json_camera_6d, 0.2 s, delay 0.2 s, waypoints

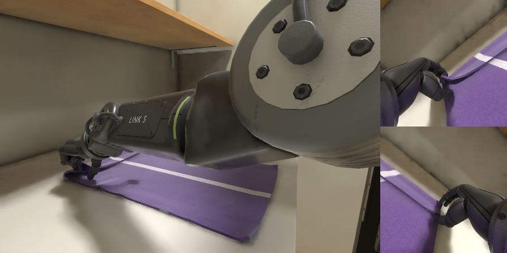R -121 47 674, -38 86 33, -81 -48 32, 31, tips 13 18 104, 20 61 105, 5 62 105, -8 34 52, -18 33 47. L -238 97 462, -31 83 47, 80 49 -35, 31, tips 13 -18 104, 21 -61 106, 5 -62 105, -8 -33 54, -18 -33 47. Base. Camera 220, -1 -97 -22
{"right": {"position": [-0.121, 0.047, 0.674], "rotation": [-0.439, 0.142, -0.887, -0.813, -0.484, 0.325], "gripper": 0.031, "thumb": [0.013, 0.018, 0.104], "index": [0.020, 0.061, 0.105], "middle": [0.005, 0.062, 0.105], "ring": [-0.008, 0.034, 0.052], "little": [-0.018, 0.033, 0.047]}, "left": {"position": [-0.238, 0.097, 0.462], "rotation": [0.521, -0.264, 0.812, 0.796, 0.493, -0.351], "gripper": 0.031, "thumb": [0.013, -0.018, 0.104], "index": [0.021, -0.061, 0.106], "middle": [0.005, -0.062, 0.105], "ring": [-0.008, -0.033, 0.054], "little": [-0.018, -0.033, 0.047]}, "base": [0.000, 0.000, 0.000]}

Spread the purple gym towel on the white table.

{"right": {"position": [-0.118, 0.053, 0.673], "rotation": [-0.434, 0.146, -0.889, -0.898, -0.155, 0.412], "gripper": 0.035, "thumb": [0.013, 0.015, 0.104], "index": [0.020, 0.063, 0.105], "middle": [0.005, 0.063, 0.105], "ring": [-0.008, 0.034, 0.055], "little": [-0.018, 0.034, 0.047]}, "left": {"position": [-0.238, 0.104, 0.462], "rotation": [0.520, -0.268, 0.811, 0.854, 0.175, -0.490], "gripper": 0.035, "thumb": [0.013, -0.025, 0.103], "index": [0.019, -0.066, 0.104], "middle": [0.005, -0.067, 0.104], "ring": [-0.008, -0.034, 0.055], "little": [-0.018, -0.033, 0.049]}, "base": [0.001, 0.000, 0.000]}
